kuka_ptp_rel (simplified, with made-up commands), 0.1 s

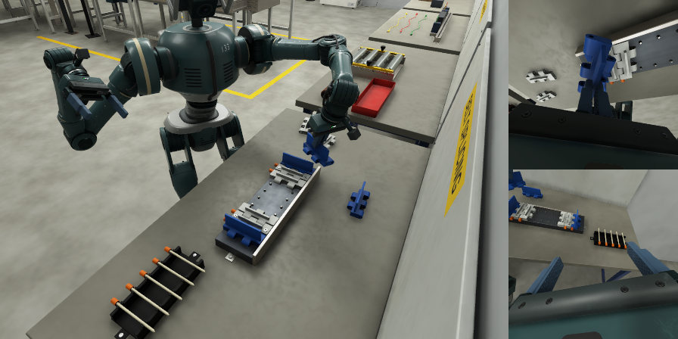R joints -5 45 71 143 -81 100 -26, 295 -360 307, 81 34 -47, 55 -72 42, 110. L joints 103 28 -104 67 -65 103 35, 509 195 174, -33 2 -94, -5 -100 0, 5. Torso joints 399. Base. Camera 1125 -355 707, -69 37 -62, 46 89 1

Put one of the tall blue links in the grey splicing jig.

R: PTP_REL {A1 -0.01, A2 -0.03, A3 0.02, A4 -0.03, A5 0.01, A6 0.02, A7 -0.05}
L: PTP_REL {A1 -0.29, A2 -1.20, A3 0.51, A4 -0.26, A5 1.27, A6 -1.07, A7 5.06}
L: GRIP(0.0)
